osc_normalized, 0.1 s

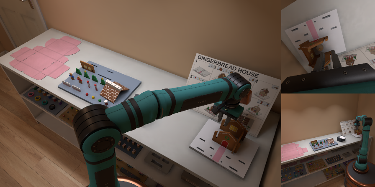R 443 -452 134, -1 0 -100, 50 87 -1, 22. Camera -227 -277 959, 66 21 -72, 25 -97 -5

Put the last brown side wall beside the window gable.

[0.064, 0.155, 0.006, -0.001, 0.002, -0.066, 0.54]
